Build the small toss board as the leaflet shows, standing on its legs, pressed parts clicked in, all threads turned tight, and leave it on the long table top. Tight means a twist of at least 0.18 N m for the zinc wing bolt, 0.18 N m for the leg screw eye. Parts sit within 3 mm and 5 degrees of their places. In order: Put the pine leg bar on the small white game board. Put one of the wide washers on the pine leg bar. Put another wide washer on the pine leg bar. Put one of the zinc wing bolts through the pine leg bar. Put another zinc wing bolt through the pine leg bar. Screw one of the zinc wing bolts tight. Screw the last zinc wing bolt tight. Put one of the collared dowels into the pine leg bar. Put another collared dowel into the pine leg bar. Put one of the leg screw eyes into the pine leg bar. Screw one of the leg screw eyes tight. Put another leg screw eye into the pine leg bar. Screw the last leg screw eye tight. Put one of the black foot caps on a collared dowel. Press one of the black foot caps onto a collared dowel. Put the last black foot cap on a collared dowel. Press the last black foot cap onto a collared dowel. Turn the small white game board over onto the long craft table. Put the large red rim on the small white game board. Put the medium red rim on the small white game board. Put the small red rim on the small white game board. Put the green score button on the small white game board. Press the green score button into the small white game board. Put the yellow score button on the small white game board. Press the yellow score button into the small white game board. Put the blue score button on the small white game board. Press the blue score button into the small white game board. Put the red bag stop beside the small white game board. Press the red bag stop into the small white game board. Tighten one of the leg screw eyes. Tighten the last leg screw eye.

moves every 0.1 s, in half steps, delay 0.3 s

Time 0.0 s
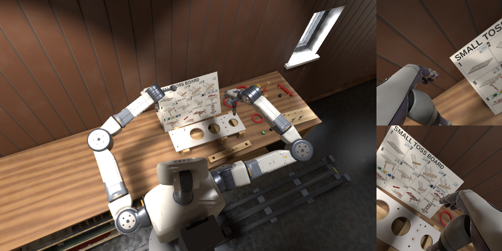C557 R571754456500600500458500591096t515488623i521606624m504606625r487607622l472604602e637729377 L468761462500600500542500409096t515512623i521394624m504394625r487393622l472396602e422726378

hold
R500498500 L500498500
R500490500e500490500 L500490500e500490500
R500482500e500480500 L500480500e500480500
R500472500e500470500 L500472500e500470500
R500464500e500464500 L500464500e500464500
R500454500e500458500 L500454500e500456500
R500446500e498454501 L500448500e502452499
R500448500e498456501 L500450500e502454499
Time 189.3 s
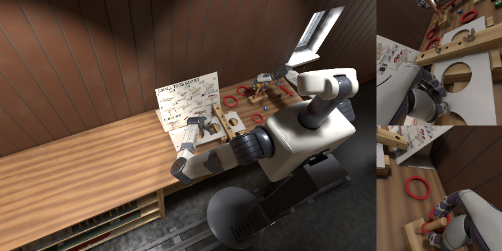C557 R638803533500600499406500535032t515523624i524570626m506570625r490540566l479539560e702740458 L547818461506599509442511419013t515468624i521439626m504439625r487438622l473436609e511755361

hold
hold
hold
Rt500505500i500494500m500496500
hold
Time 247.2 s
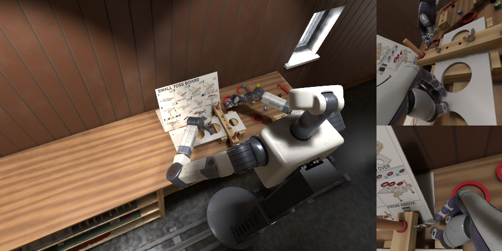C557 R586816505433565463482535592004t515533624i516561625m507544574r490540566l479539559e691769454 L547818461507599509442511420013t515467624i521439626m504439625r487438622l473436609e506769360

R498504508535468520500
R496506505535468517500e470542462
R496504505535466517500e455550453
R495504503540460521500e434550455
R495504503549452527500e412542469
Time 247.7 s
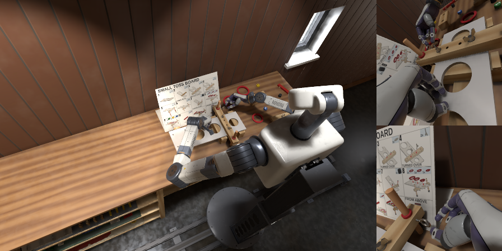C557 R586816505433564463449496586004t515533624i516561625m507544574r490540566l479539559e693768453 L547818461507599509442511420013t516467624i521439626m504439625r487438622l473436609e506769360

R494506502554448531500e404520496
R490508499557444532500
R484506498559444531500
R481506496552450528500
R473506492531470518500
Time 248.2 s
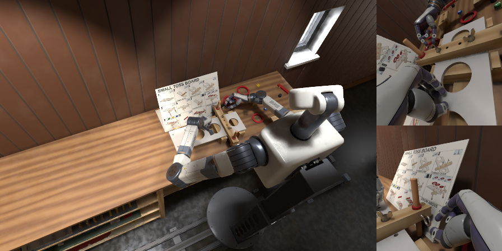C557 R586817505433565464428454552004t515533624i516561625m507544574r490540566l479539559e675778445 L547818461507599509442511420013t515467624i521439626m504439625r487438622l473436609e506769360

R469508489503494501500
R477510491473524482500
R488508496451546470500
R496504501442556467500t500504500
R498502504443556468500i500499500e563532444
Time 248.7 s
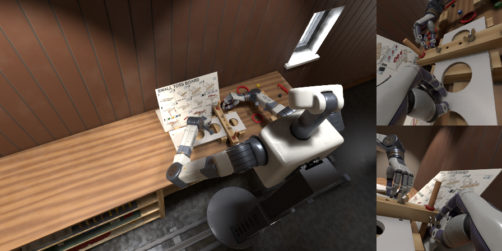C557 R581817503432564464429430510006t515531624i516562625m507544574r490540566l479539559e660772455 L547818461507599509442511420013t516467624i521439626m504439625r487438622l473436609e506768360

R498502504447554470500t500501500
R498502504450550471500
R497502502451548473500e531504482
R495502503452548474500e503512476
R495502503449550474500
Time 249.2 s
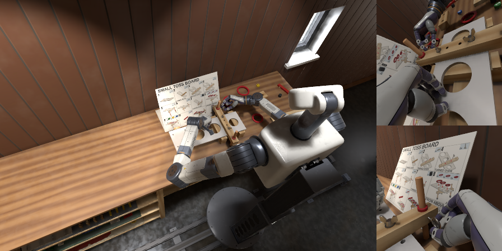C557 R580818502433565463432468566004t515533624i516561625m507544574r490540566l479539559e675781441 L547818461507599509442511420013t515467624i521439626m504439625r487438622l473436609e506769360

R496502505447552470500
R497504507445554467500
R497504507439560466500
R496504505429568461500e437494520
R495504503422574455500e442476553
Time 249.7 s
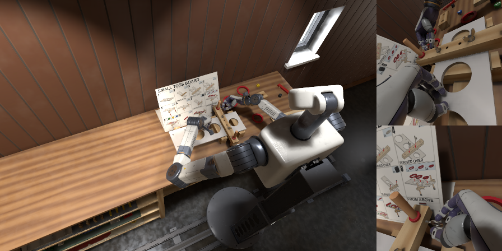C557 R580818501433564463466517592004t515533624i516561625m507544574r490540566l479539559e677783436 L547818461507599509442511420013t516467624i521439626m504439625r487438622l473436609e506769360

R495504503420574455500e448456580
R495504503420574455500e453438596
R495504503417576454500e449424601
R498504504419574453500e443414595
R499504506419574453500i499499500e430410580
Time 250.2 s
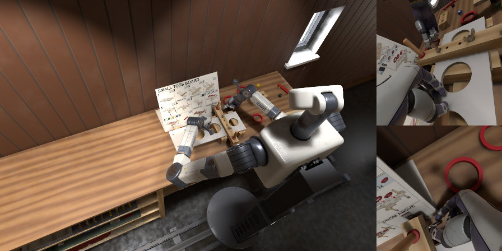C557 R580818502432564464531570565005t514533624i516561625m507544574r490540566l479539559e664779445 L547818461507599509442511420013t516467624i521439626m504439625r487438622l473436609e506769360

R499502506430564460500
R499500506450546471500t502502500 Lt497514502
R497502502466530482500t503503500
R498502504472524487500
R498504504475522488500t503504499i500497499
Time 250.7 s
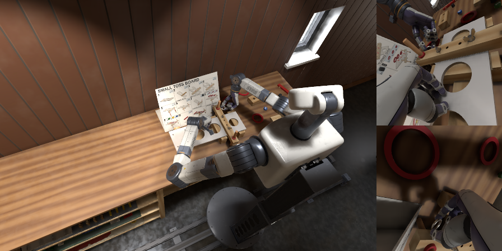C557 R580818502433565465573564478007t513531625i515562626m507544574r490540566l479539559e649760465 L547818461507599509442511420013t516467624i521439626m504439625r487438622l473436609e506769360

R496504505474524486500t503504499
R495502503477522487500t503504499
R497502502
R497504502495504496500
hold
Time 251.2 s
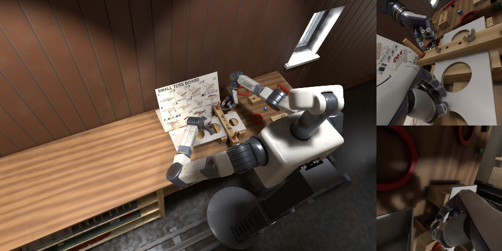C557 R580818502432564464571545446005t514532625i515561625m507544574r490540566l479539559e636750468 L547818461507599509442511420013t516467624i521439626m504439625r487438622l473436609e506769360

R498504504
Rt501503499i500497500 Lt497513502
R500504507506494501500
R503504508514486507500t500503499 Lt497513503
R504504507522480512500
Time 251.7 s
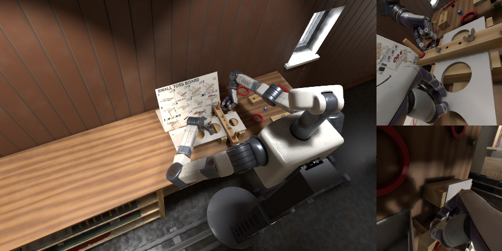C557 R580817502432564464569539439004t516533624i515561625m507544574r490540566l479539559e631744469 L547818461507599509442511420013t516467624i521439626m504439625r487438622l473436609e506769360

R506502508523478513500
R506502508523476513500t500501500
R503502508523476513500t500499501i500499499
R506502508527472516500t499498501e553524496
R514500514545456525500i500500499
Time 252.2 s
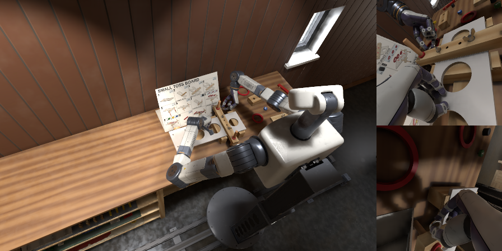C557 R581817502433565464573551454001t516535624i516560626m507544574r490540566l479539559e642754467 L547818460507599509442511420013t515467624i521439626m504439625r487438622l473436609e506769360

R522500519564438535500t499499500
R517502515573428541500i500502501
R508502509576426543500
R499502506578424545500
R495502503578424545500e598516467
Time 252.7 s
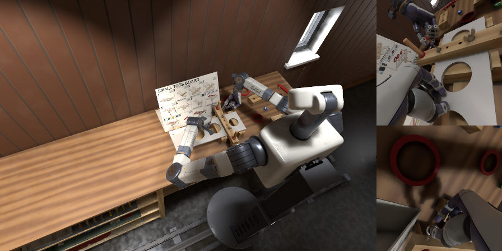C557 R585817505433565464569573503002t515534624i516558624m507544574r490540566l479539559e659763465 L547818461507599509442511420013t516467624i521439626m504439625r487438622l473436609e506769360

R496502505578424545500
R499504506576428543500
R499504506565440536500
R497504507550452529500
R496504508541460526500
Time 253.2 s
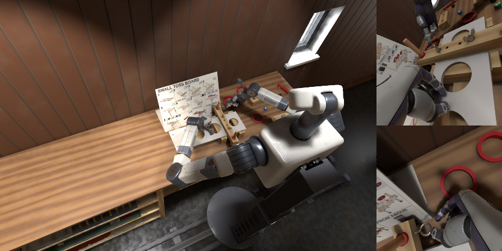C557 R586816505433565463510557581004t515533624i516560626m507544574r490540566l479539559e685768457 L547818460507599509442511420013t516467624i521439626m504439625r487438622l473436609e506769360

R496504508540462524500
R498504508536466522500 Lt497514502
R497504507535468520500
R496504505534468518500
R495504503534468518500e461546459
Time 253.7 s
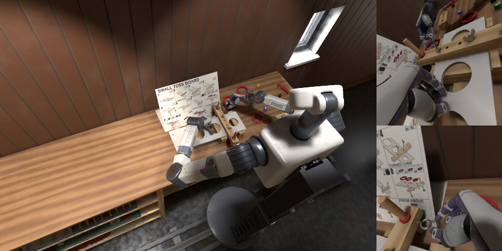C557 R586816505433565463460511591004t515533624i516560626m507544574r490540566l479539559e694767454 L547818460507599509442511420013t516467624i521439626m504439625r487438622l473436609e506769360

R495504503538462521500e439554454 Lt497514503
R495506503545454525500e415548463
R495504503553448530500e401528484
R490506499557446532500
R486506497559444531500
